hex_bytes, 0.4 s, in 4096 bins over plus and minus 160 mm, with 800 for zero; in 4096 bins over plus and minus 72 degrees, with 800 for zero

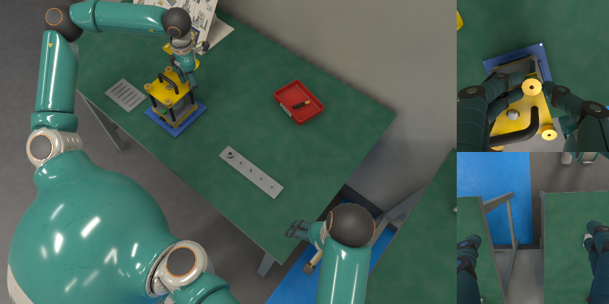R 184 764 138, 0 100 1, -76 -1 65, 126, tips 0 -75 146, 12 74 147, -12 74 147. L -144 815 664, -1 100 0, 48 0 -88, 21, tips 0 20 145, 12 -18 146, -12 -19 146. Base. Camera 968, -2 89 46, 100 2 0

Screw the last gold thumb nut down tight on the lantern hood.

80080080080080080000080080080080080080080080080081C7F68017FD7F32EDD068008168028007E08018007ED801800800800
